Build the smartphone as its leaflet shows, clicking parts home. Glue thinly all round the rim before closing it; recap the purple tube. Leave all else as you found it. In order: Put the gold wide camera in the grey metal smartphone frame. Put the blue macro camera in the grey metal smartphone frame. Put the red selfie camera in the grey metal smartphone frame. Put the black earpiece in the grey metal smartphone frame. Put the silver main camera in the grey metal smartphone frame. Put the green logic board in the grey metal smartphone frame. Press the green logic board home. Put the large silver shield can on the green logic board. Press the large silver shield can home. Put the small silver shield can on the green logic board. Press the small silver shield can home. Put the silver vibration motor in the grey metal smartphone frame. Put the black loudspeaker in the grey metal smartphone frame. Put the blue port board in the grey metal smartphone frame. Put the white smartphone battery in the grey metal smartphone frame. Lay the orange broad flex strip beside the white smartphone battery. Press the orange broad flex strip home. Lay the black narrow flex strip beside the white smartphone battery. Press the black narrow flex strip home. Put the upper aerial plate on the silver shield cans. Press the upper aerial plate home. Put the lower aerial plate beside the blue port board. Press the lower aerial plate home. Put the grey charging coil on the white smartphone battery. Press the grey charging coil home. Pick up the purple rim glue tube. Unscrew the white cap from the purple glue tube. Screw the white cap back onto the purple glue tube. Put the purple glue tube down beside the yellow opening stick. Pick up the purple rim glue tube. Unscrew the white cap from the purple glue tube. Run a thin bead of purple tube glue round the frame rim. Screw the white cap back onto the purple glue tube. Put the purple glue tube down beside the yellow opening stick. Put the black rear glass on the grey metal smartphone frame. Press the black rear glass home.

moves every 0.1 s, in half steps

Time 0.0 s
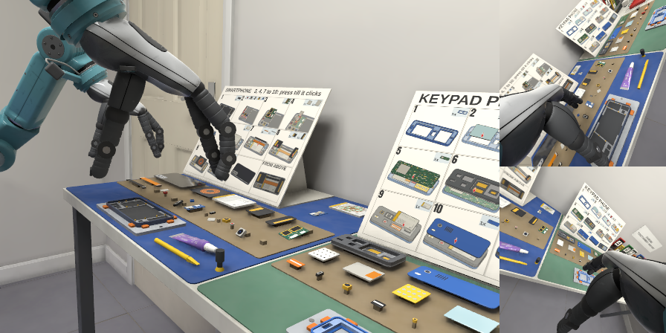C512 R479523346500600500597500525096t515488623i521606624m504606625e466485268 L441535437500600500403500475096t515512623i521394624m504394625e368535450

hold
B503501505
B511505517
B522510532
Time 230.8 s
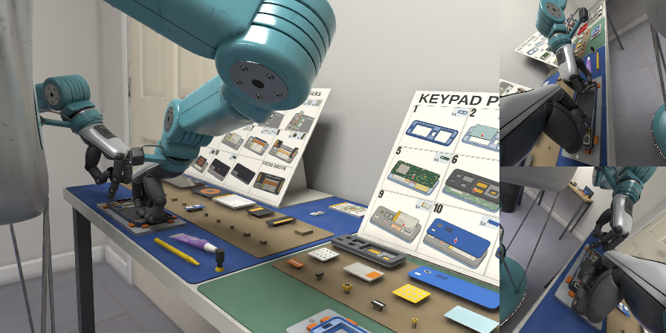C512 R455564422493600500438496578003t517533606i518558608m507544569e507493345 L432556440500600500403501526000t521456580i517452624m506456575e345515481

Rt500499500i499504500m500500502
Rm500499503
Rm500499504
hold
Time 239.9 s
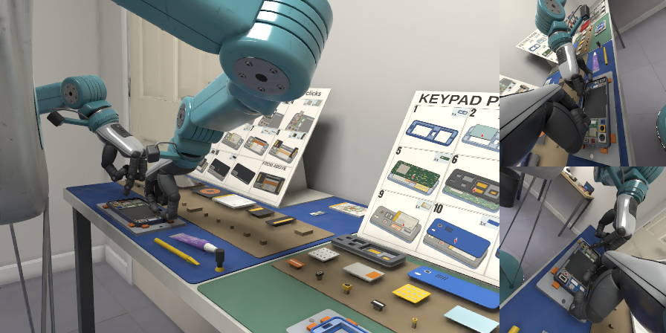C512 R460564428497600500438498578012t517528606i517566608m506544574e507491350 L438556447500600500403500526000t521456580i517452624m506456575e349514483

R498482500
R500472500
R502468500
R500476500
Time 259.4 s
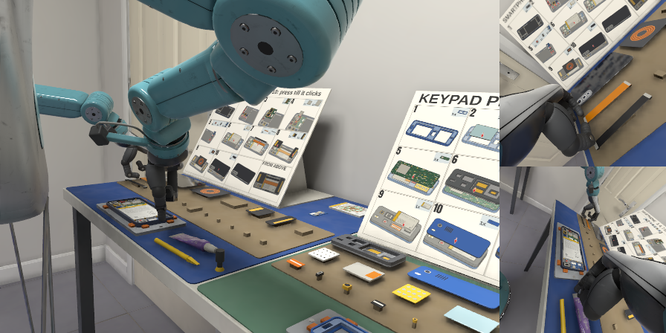C512 R466556409500600500494500600000t521544580i517547624m506544574e508488327 L428566514502600501422502437006t517468606i518438608m506456574e337505487

hold
Li501505500
Li501505500
Lt500503499i500501499
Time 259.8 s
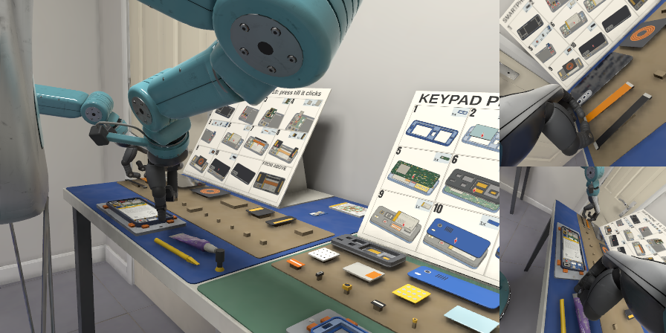C512 R466556409500600500494500600000t521544580i517547624m506544574e508488327 L428566514502600501422502437002t517466607i519442609m506456574e337505487

Lt501500498i500501498m500500497
Lt501499498
Lt501497499i501503499m500500497
Lm500500497
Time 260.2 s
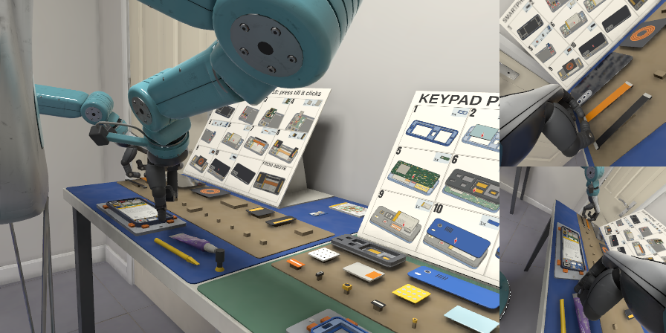C512 R466556409500600500494500600000t521544580i517547624m506544574e508488327 L428566514502600501422502437002t518466606i519442608m506456571e337505487

Lt500498500m500500497
Lm500500497
Lm500500497
L500498500
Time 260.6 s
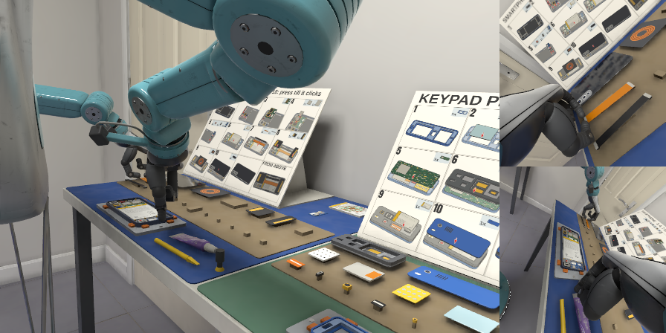C512 R466556409500600500494500600000t521544580i517547624m506544574e508488327 L428566514502600501422502437002t518466606i519442608m506456568e337505487

L500480500
R500502498 L502462496
R500502498498498498500 L505454475
L509456449
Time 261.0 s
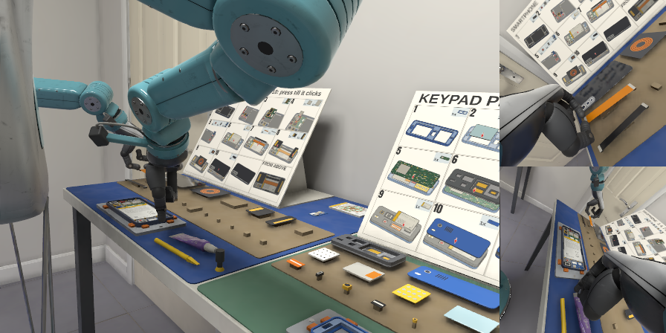C512 R466556409500600500493501600000t521544580i517547624m506544574e508488327 L428559510502600501422502437002t518466606i519442608m506456567e336503488

R500500500500500500500 L514472422
L518490406
L520502399500500502500
L520502399
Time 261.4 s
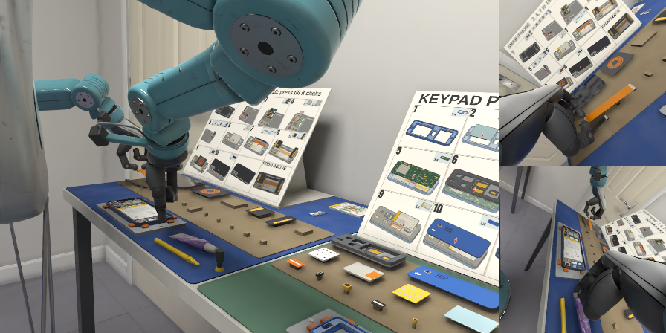C512 R466556409500600500493500600000t521544580i517547624m506544574e508488327 L432556491501600501423502437002t518466606i519442608m506456567e339509484

L519502397
L517500398
L520500399e540546456
L520502399e543544453
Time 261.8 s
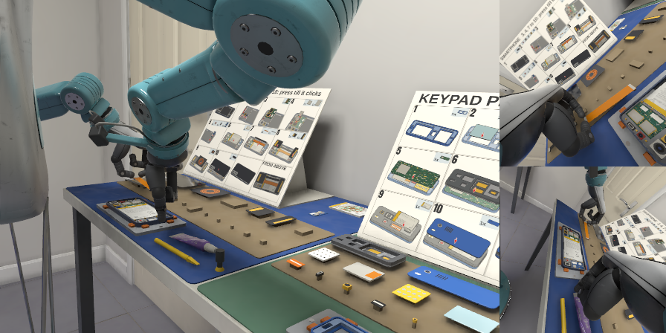C512 R466556409500600500493500600000t521544580i517547624m506544574e508488327 L437556470501600501423502437002t518466606i519442608m506456567e346519475

L520500399e545544447
L518502402e544540441
L517510412e536532444
L515520428e527524451
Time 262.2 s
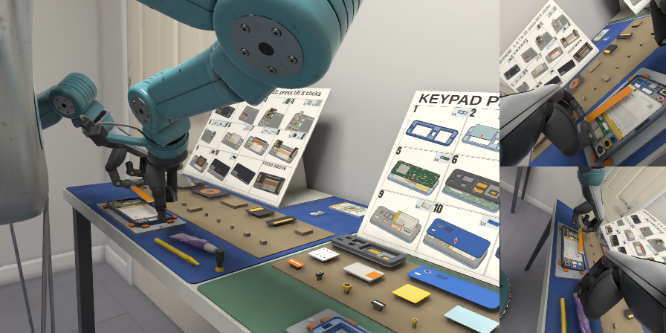C512 R466556409500600500493500600000t521544580i517547624m506544574e508488327 L440558451501600501423502437002t518466606i519442608m506456567e354528464

L508528459e511512471
L503532486e497504488
L498522498e494500499
L498508500500500500500e498500500
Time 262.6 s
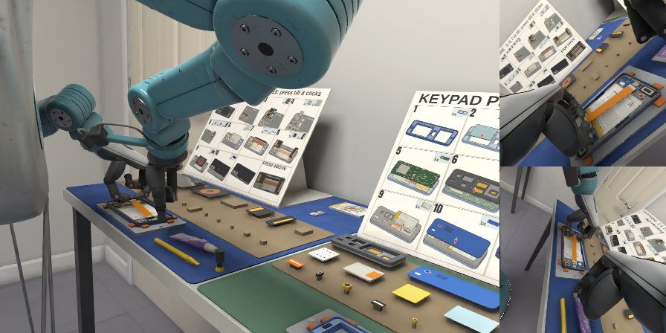C512 R466556409500600500493500600000t521544580i517547624m506544574e508488327 L441563447501600501423501437002t518466606i519442608m506456567e355529460

hold
hold
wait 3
L498510502493492495500
L496518504489488491500
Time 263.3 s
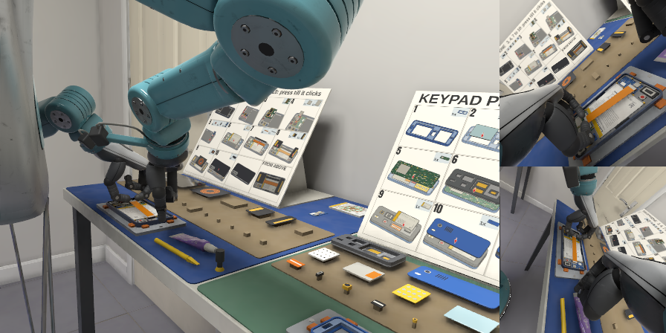C512 R466556409500600500493500600000t521544580i517547624m506544574e508488327 L441564447503600498425501434002t518466606i519442608m506456567e354529459

L496514504491490493500
hold
hold
Li500502499
Lt500499500i500501500
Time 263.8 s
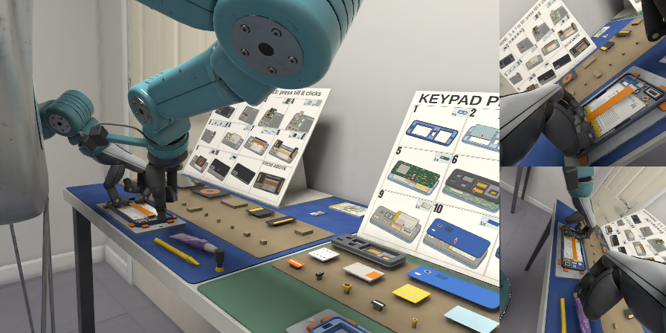C512 R466556409500600500493500600000t521544580i517547624m506544574e508488327 L441565448506600496427501432002t518466606i519443608m506456567e352529459

Lt500501500i500499500
Lt500502500i500498500
Lt500503500i500497500
Li499495500m500500503
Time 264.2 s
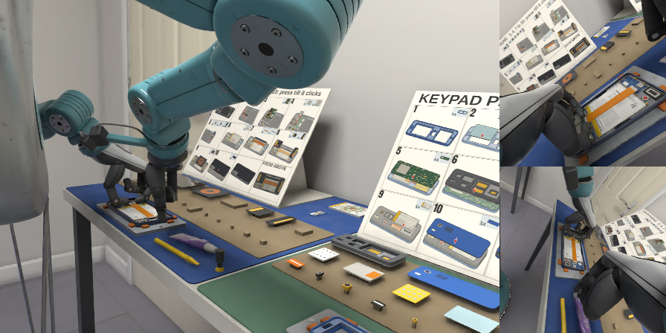C512 R466556409500600500493500600000t521544580i517547624m506544574e508488327 L441565448506600496427501432006t518469606i519440608m506456567e352529459

Lt500501500m500501505
Lm500500505
Lm500500504
Lm500500503
hold
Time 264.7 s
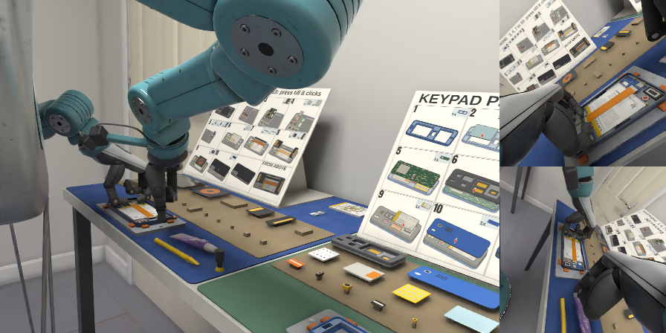C512 R466556409500600500493500600000t521544580i517547624m506544574e508488327 L441565448506600496427501432008t518469606i518437608m506457574e352529459

hold
L500498500
L500488500
L500476500
L500470500
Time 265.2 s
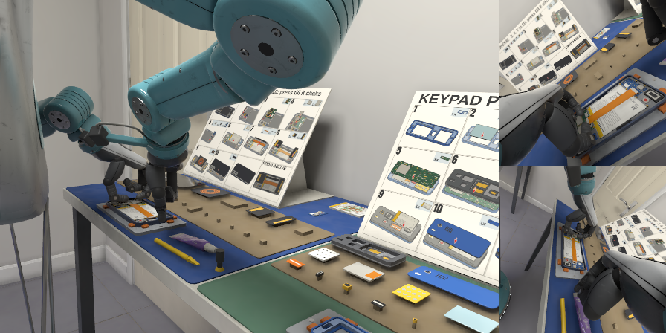C512 R466556409500600500493500600000t521544580i517547624m506544574e508488327 L441563448506600496427501432008t518469606i518437608m506457574e352529459

L500470500
L500482500
hold
L500500500
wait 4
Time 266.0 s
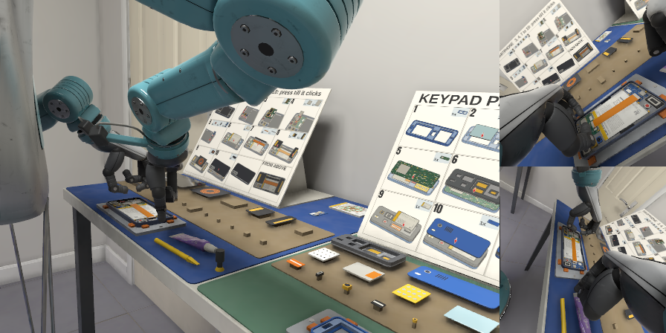C512 R466556409500600500493500600000t521544580i517547624m506544574e508488327 L441558447506600496427501432008t518469606i518437608m506457574e354530459

R492498517500498500500 L494498523t500499499i500501499
R480498536500496500500 L485498548502502500500t500497499i500503499m500500498
R468498558500494500500 L476498575502502502500t500499500i500501500m500499500e464468556
R461500570500492500500 L469498592502502502500t500498499i500502499m500500499e455456567
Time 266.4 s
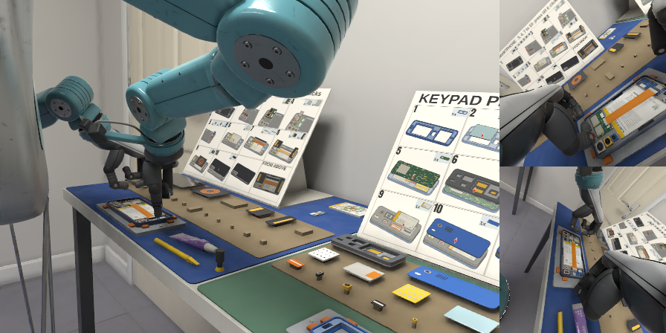C512 R462556416500600500491500600000t521544580i517547624m506544574e508490335 L438558456505600497426501433005t518467606i518438607m506457573e349526465

R456500579500492500500 L466494602502502502500t500498499i500502499m500500497
R456498581500492500500e486514596 L465496606502504502500
R461498570500492500500e485506584 L463496608502504502500t500500501i500500501m500500502
R470502555e482506562 L463496608502502502500t500500501i500500501m500500503
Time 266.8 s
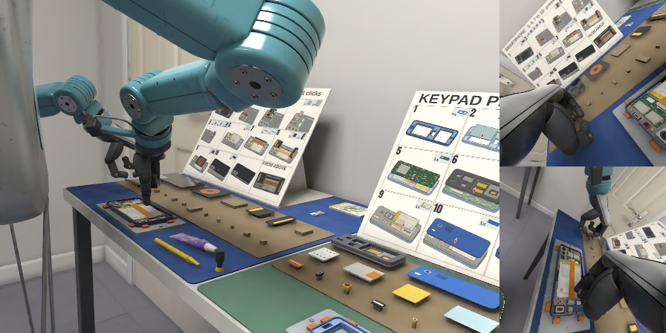C512 R453556431500600499485501599000t521544580i517547624m506544574e505493354 L430558478503600498425501434002t518466605i518440607m506457571e338514479

R481512534502496500500e485510534 L465494608504502502500t500501501i500499501m500500502
R492520515 L465496606504504502500m500500501
R496524502 L466498600502504502500
R500520500 L471500589502502502500
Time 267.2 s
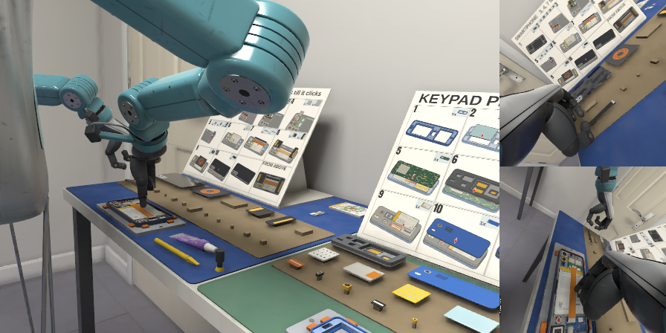C512 R450559436500600500483500599000t521544580i517547624m506544574e503496359 L423557500502600500423502436004t518466606i518439608m506457574e330499488

R500516500 L480514558
R502514498 L491526527
R502518498 L499524506
R502520496
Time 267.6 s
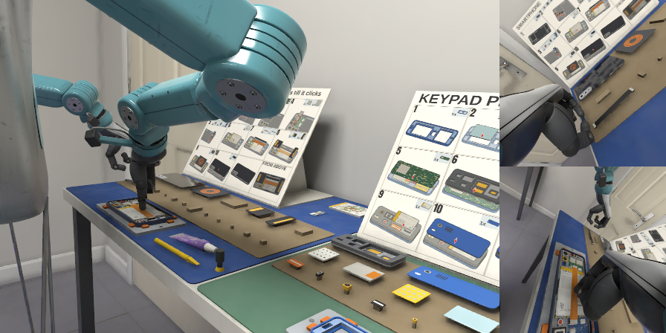C512 R450561437500600501483499598000t521544580i518544623m506544574e502497359 L420560508502600501423502436004t518466606i518439608m506457574e329497488

hold
R501516494i499504501
R501502494
R503486494
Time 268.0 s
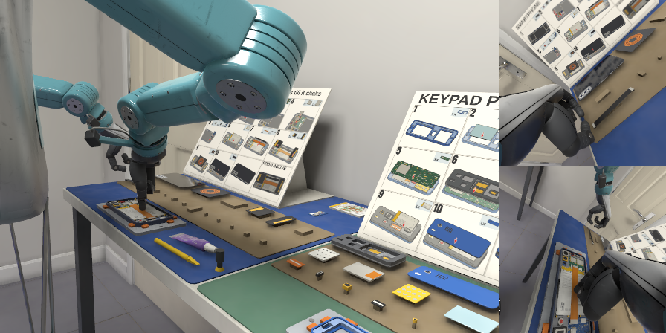C512 R450560436500600500483500599000t521544580i518545623m506544574e502497359 L420561508502600501423502436004t518466606i518439608m506457574e329497488

R505472491498502500500i499505502
R513468487i500503501
R527480467500504500500
R543494447500506500500i500501500e522482437
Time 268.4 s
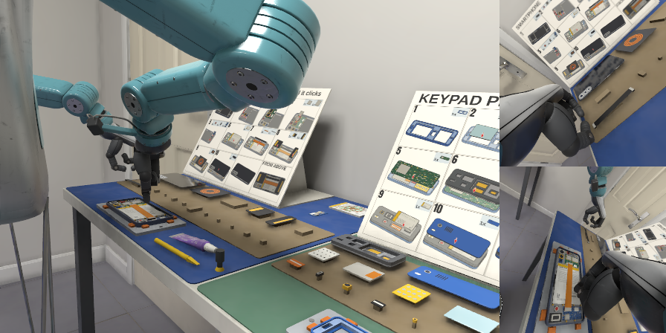C512 R454555431500600500485500599000t521544580i518546624m506544574e505493355 L420561508502600501423502436004t518466606i518439608m506457574e329497488

R551502432500508500500e522478421 L500500500
R555504430500508500500
R551502434500508500500i499502501
R544502443500508500500
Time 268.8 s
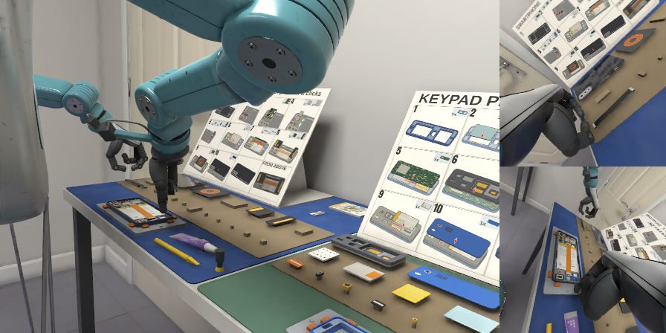C512 R465556418500600500491500600000t521544580i517546624m506544574e509489337 L420560508502600501423502436004t518466606i518439608m506457574e329497488

R534502458
R523502471498504500500
R512502485
hold
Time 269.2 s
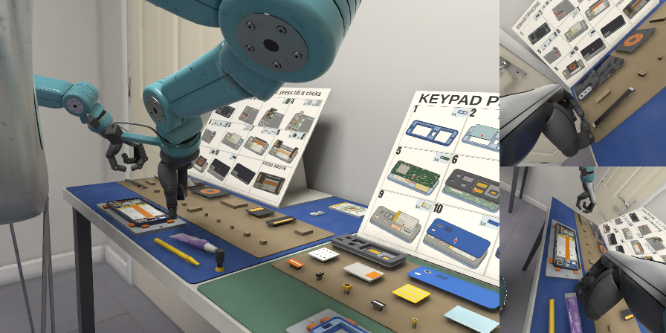C512 R470556412500600500494500600000t521544580i517548624m506544574e509487329 L420560508502600501423502436004t518466606i518439608m506457574e328497488

hold
hold
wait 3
L498510496500494502500
L495520492500490502500
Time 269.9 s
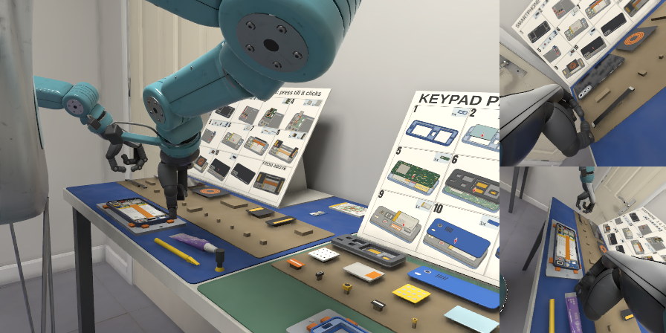C512 R470556412500600500494500600000t521544580i517548624m506544574e509487329 L420562508501600501425501434004t518466606i518439608m506457574e329498488

L495528492500490500500
L498526496
L500518498
hold
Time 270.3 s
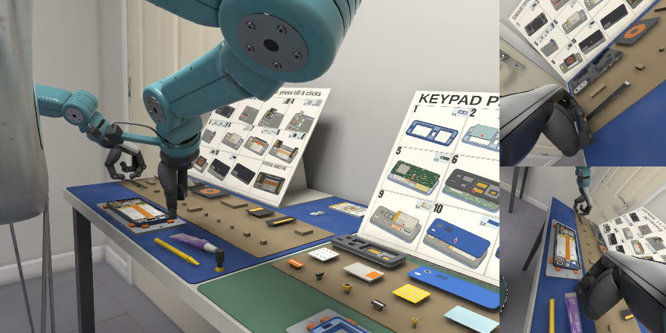C512 R470556412500600500493500600000t521544580i517548624m506544574e509487329 L419566507501600501427502432004t518466606i518439608m506457574e329502485

hold
hold
Lt500495500i500505500
hold
Li500505500
